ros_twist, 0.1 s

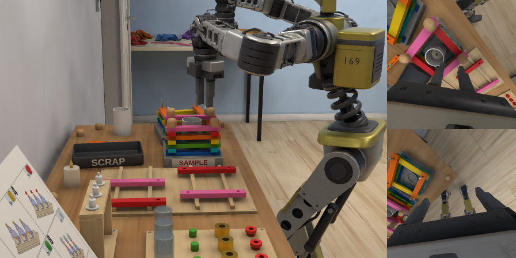R 402 -30 243, 0 0 -100, 0 -100 0, 110. L 271 348 173, 0 0 -100, -92 40 0, 32. Base. Camera -416 1614 509, 48 -83 -28, -87 -50 1

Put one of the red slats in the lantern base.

right_twist: {linear: {x: 0.000, y: 0.000, z: 0.000}, angular: {x: 0.00, y: 0.00, z: 0.00}}
right_gripper: {position: 0.110}
left_twist: {linear: {x: -0.094, y: 0.149, z: -0.081}, angular: {x: -0.02, y: 0.01, z: -0.67}}
left_gripper: {position: 0.032}
cmd_vel: {linear: {x: 0.000, y: 0.000}, angular: {z: 0.00}}
